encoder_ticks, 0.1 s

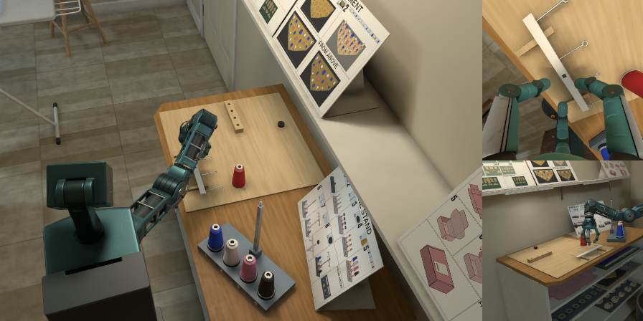R joints 44 67 51 38 -100 121, 561 -365 93, 0 0 -100, -89 -46 0, 46, tips 0 -32 152, 27 16 152, -27 15 152. Torso joints 500. Base. Camera -657 -92 1440, 63 -24 -74, -32 -95 4
2544,2811,2626,2482,912,3430,46,0,-32,152,27,16,152,-27,15,152,500,0,0,2048

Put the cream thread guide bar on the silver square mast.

2542,2798,2613,2479,932,3417,46,0,-32,152,27,16,152,-27,16,152,500,0,0,2048
